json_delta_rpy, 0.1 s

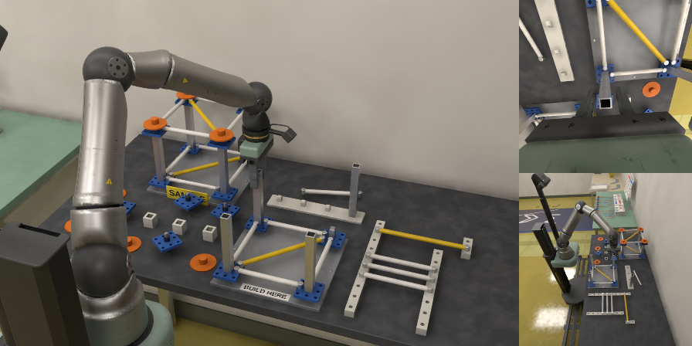R 519 -138 167, 0 0 -100, -100 0 0, 38. Base. Camera -714 -633 1032, 78 31 -54, 36 -93 -2

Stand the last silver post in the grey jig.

{"arm": {"position": {"x": -0.1, "y": 0.2, "z": 3.0}}}
